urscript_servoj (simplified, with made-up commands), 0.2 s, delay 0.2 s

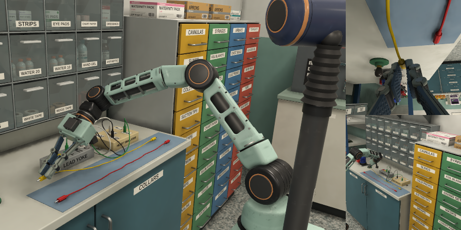R joints 10 41 30 78 34 58 73, 598 306 955, -1 76 -65, -98 -15 -16, 11. Torso joints 218. Base. Camera -214 887 1431, 52 -80 -29, -83 -56 6
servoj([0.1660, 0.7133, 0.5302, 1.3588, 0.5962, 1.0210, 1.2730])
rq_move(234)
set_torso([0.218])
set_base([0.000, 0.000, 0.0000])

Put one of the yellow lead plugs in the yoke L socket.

servoj([0.2527, 0.4849, 0.6006, 1.5437, 0.5672, 0.7713, 0.8968])
rq_move(254)
